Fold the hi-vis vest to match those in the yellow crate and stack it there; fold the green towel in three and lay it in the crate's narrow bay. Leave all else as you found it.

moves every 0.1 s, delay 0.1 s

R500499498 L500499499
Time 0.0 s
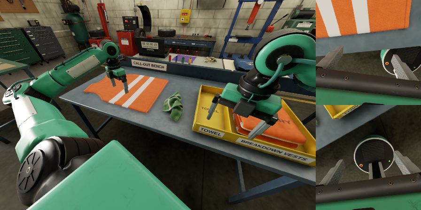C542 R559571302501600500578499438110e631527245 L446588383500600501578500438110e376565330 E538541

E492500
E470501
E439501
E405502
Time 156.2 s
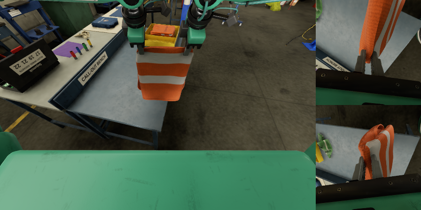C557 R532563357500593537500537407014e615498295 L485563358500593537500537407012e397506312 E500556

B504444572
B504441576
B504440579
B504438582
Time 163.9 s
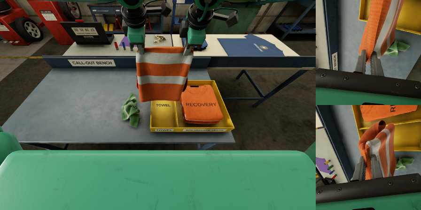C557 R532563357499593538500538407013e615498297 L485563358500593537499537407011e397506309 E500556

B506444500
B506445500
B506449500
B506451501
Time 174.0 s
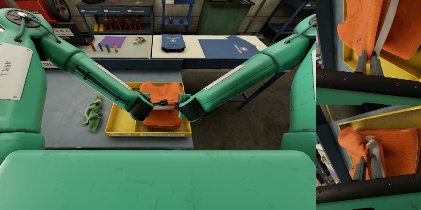C557 R533626333501577564499564423012e607533322 L486626333500577564500564423009e412536328 E500556

R499516488503500500500 L500516488503500500500
R500517488 L500517488503500500500
R501516488502500500500 L500517489503500500500e514517505
R500517488503500500500 L499517489
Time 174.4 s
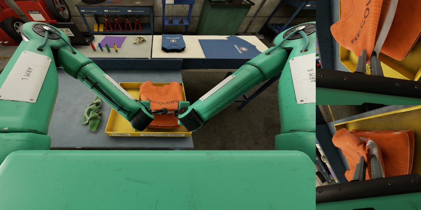C557 R533633328501575566499566425012e604542325 L486633328500574567500567426009e417544331 E500556

R500517489503500500500 L500517489503500500500
R500518490503500500500 L499517490503500500500
R500517491503500499500e490519506 L500517491503500500500
R500517491e489518505 L500517492
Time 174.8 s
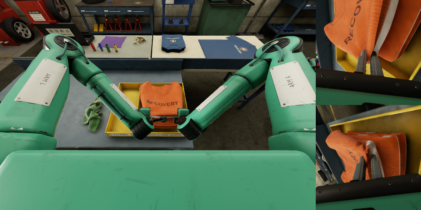C557 R533641324500573569499569427012e600552328 L486641324500572569500569428009e422552333 E500556

R500517493502500500500 L500517493502500500500
R499516494 L500516493502500500500
R500511495e493510501 L500511495
R500508496501500500500e493505502 L499509496
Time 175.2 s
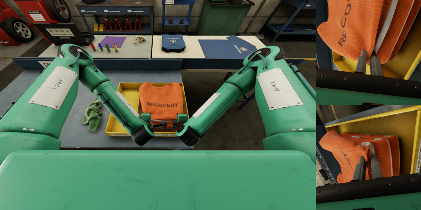C557 R533648322501571570500570429012e596560329 L487648322500570571500571430009e426560334 E500556

R500505498
L499503499500500500500
hold
hold
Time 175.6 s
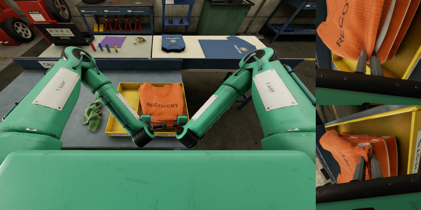C557 R533649321500570572500572430013e594561330 L486649322500570572500572430009e427562334 E500556

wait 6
R500501499498500499500 L499500497498500501500
R500500497497500499523 L499500495497500501526
R500498495496500500500 L499498494496500500500
R500495495495500500514 L500495493495500500515e496491500
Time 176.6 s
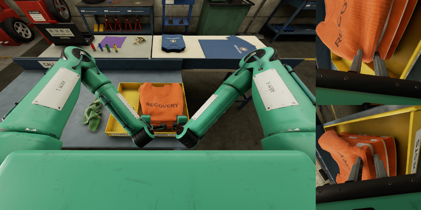C557 R533649320501571570500570429035e594561330 L486649321500571570499570429035e427562334 E500556

R500491494494500500500 L500492492494500500500
R500490491493500500500 L500490491494500500500
R499491489493500500500 L500491490493500500500
R499492488492500500500 L499492489492500500500
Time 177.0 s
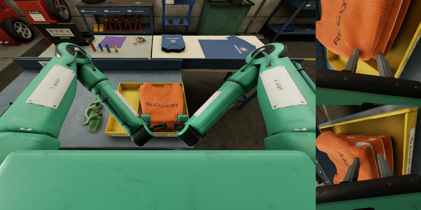C557 R533646318501577563500564423040e596557329 L486646317500577564500564423040e425559333 E500556

R499493489491500500500 L499493489491500500500
R500492492491500500500 L499493492491500500500
R500491495492500500500 L500492495491499500500
R500491498492500500500e516487493 L500491497491500500500
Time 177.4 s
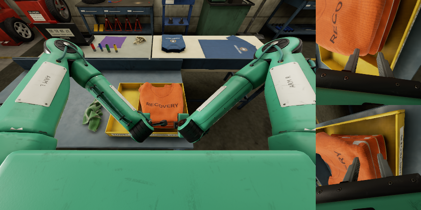C557 R533643314501585553500553415040e600552328 L486643314500584554499554416040e420555333 E500556

R500490499491500500500e520492490 L500490500492500500500
R500489500491500500500e520492490 L500489500492500500500e487481496
R500488501492500500500 L500488501492500500500e488482495
R500488501492500500500 L500488501491500500500
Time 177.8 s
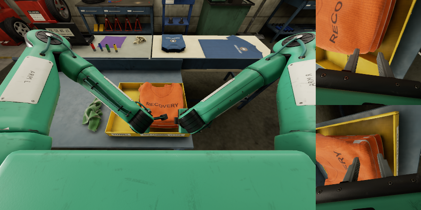C557 R533639314501591542500542409040e607548324 L486639314500590543499543410040e415549331 E500556

R499488502492500500500 L499489502492500500500
R499489503493500500500 L500489503493500500500
R499491503495500500500 L500491502495500500500
R500493501496500500500 L500493501496500500500
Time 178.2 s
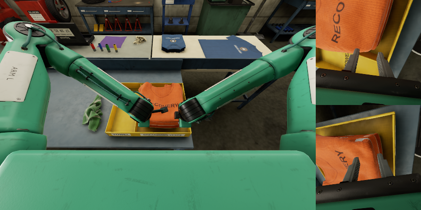C557 R533634315501595532500532405040e611541321 L486634315500595533499533405040e410543329 E500556

L500496500
R499498500
hold
hold
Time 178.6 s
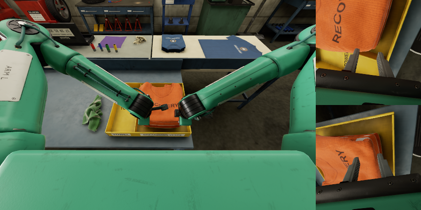C557 R533633316501595530500530405040e612539320 L486633316500595530499530405040e408541328 E500556

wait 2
R500500498
hold
R501500499
hold
R500500499
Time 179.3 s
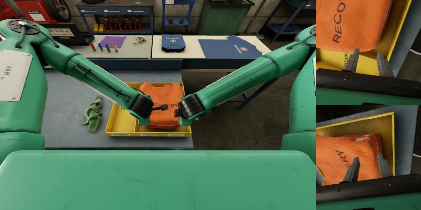C557 R533633316501595530500530405040e612539320 L486633316500595530499530405040e408541328 E500556

hold
R500499500500499500516 L499498501500498500516
R500497502499497500500 L498496504499496499500
R501495504498495499500 L497494508499493498500
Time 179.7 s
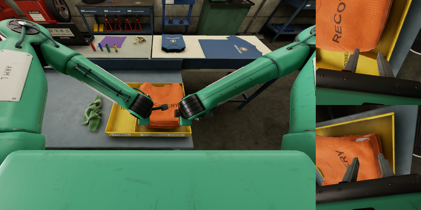C557 R533633316501595530500530405054e613539320 L486633316500595530500530405040e408541328 E500556

R501494506498493498500 L496493512498490497500
R502493508498490498500 L496492515498487497500
R502493510497489498500e507486493 L495491518497485496500
R503493511496489498500e505485493 L495490519497485496500
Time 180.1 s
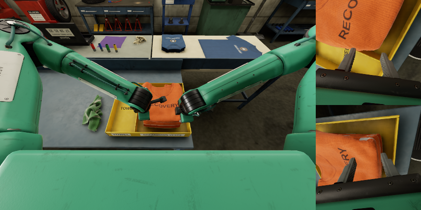C557 R534631319500596527511527404056e615536318 L485630321499596527514527405056e404541327 E500556

R503493510496488497500 L495490520497485496500
R503493510497488497500 L496491520498485496500e489497495
R504493510497489498500 L496492520498484496500e492499496
R504493510496489498500 L496493521498484496500e491499496
